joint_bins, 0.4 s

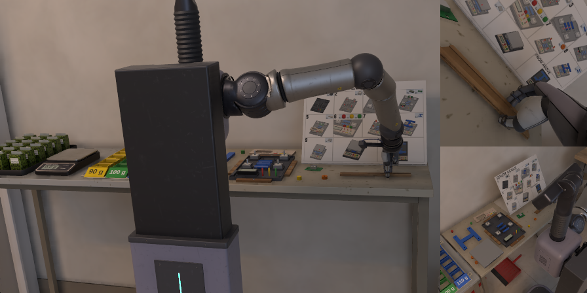R joints 149 75 -15 86 -27 -9 -48, 443 -488 13, 5 0 -100, 100 -3 5, 27, tips 13 18 105, 20 57 105, 6 58 105, -8 34 52. Torso joints 765. Base. Camera -1205 -491 550, 92 31 -25, 30 -95 -8

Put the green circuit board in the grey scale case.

128 130 129 126 127 126 127 73 127 127 129 128 128 128 128 128 128 128 128 129 128 128 128 128
